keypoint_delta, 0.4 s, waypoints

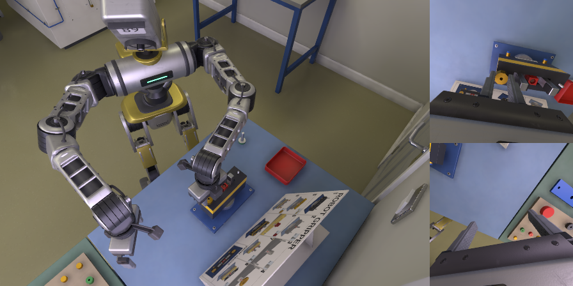R -211 772 227, 0 100 0, -1 0 -100, 110. L -18 827 377, 0 100 0, 71 0 70, 26. Base. Camera 965, 0 81 58, 100 0 0

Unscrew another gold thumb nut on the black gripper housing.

R500500500 L500500500461500501539500499 B500500500
